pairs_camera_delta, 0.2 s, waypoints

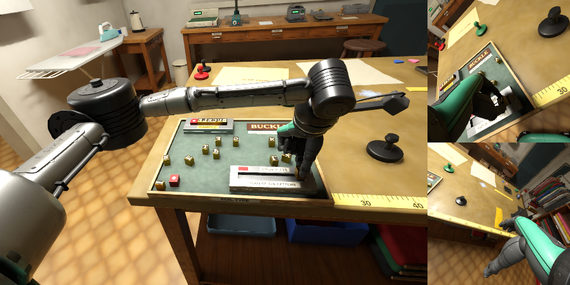R 530 -11 44, 7 78 63, 43 -59 68, 96, tips 15 -12 123, 21 106 124, 4 106 125, -13 107 122, -28 104 102. L 196 56 453, 5 90 43, -12 44 -89, 7, tips 15 -32 124, 15 -62 126, 7 -45 63, -10 -43 56, -22 -42 51. Base. Head 26 31. Camera 398, -7 -78 -63

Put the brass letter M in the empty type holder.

R: position x=+0 y=+0 z=+0 | L: position x=-1 y=+2 z=+3 grip=-7 thumb thumb_x=+2 thumb_y=-17 thumb_z=-5 index index_x=+3 index_y=+17 index_z=-6 middle middle_x=+0 middle_y=+0 middle_z=+0 ring ring_x=+0 ring_y=+0 ring_z=+0 little little_x=+0 little_y=+0 little_z=+0 | base forward=+0 left=+0 turn_left=-0.1
